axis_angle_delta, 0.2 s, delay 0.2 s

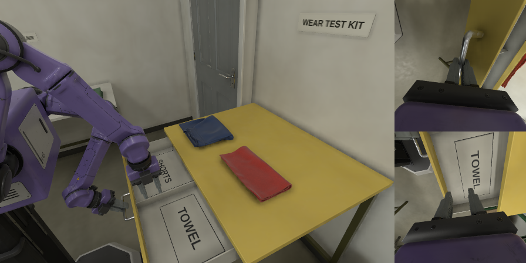R 412 -208 977, 7 0 -100, 100 0 7, 38. L 286 -34 765, 67 0 -74, 74 0 67, 12. Base. Camera 395 -724 1502, 31 79 -53, 91 -40 -8

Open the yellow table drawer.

right position: 0.0 0.0 0.0
left position: -1.4 0.0 -0.1; rotation: 0.25 0.80 -0.55 0.5; gripper: 0.0
base: 0.0 0.0 0.0
